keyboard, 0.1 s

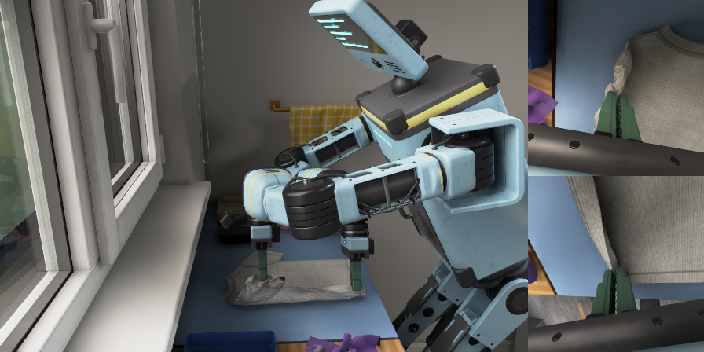R 208 622 1067, 0 95 -31, -3 31 95, 4. L -18 577 1053, 1 96 -27, -2 27 96, 3. Base. Camera 1416, -1 30 95, 100 3 0

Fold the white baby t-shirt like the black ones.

R> r1 w3 k1 z2 L> a1 w10 k1 x2
